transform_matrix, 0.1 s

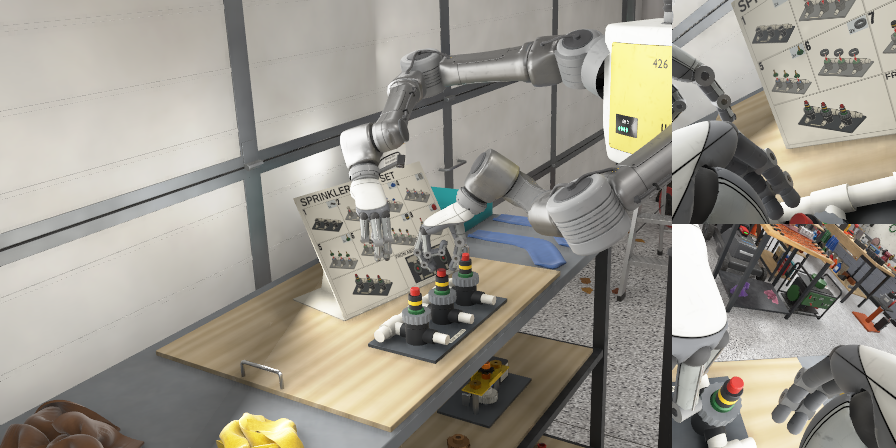R 604 -231 200, 0 0 -100, 28 96 0, 45, tips 14 20 134, 25 81 135, 7 81 135, -11 43 71. L 477 -195 153, 0 -1 -100, -82 57 0, 26, tips 15 -29 134, 26 -72 135, 7 -72 135, -11 -44 71. Base. Camera 1190 1162 741, -32 -90 -30, -93 35 -7
right matrix: -0.961 0.278 0.003 0.604 0.278 0.960 0.004 -0.231 -0.002 0.005 -1.000 0.200; gripper: 0.045; thumb: 0.014 0.020 0.134; index: 0.025 0.081 0.135; middle: 0.007 0.081 0.135; ring: -0.011 0.043 0.071
left matrix: -0.569 -0.822 -0.004 0.477 -0.822 0.569 -0.006 -0.195 0.007 0.000 -1.000 0.153; gripper: 0.026; thumb: 0.015 -0.029 0.134; index: 0.026 -0.072 0.135; middle: 0.007 -0.072 0.135; ring: -0.011 -0.044 0.071
base: 0.000 0.000 0.000

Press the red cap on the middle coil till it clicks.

right matrix: -0.960 0.278 0.003 0.604 0.278 0.960 0.004 -0.231 -0.002 0.004 -1.000 0.201; index: 0.025 0.081 0.136; middle: 0.007 0.082 0.135; ring: -0.011 0.043 0.072
left matrix: -0.569 -0.822 -0.004 0.471 -0.822 0.569 -0.004 -0.186 0.006 0.001 -1.000 0.159; index: 0.026 -0.073 0.135; ring: -0.011 -0.044 0.072
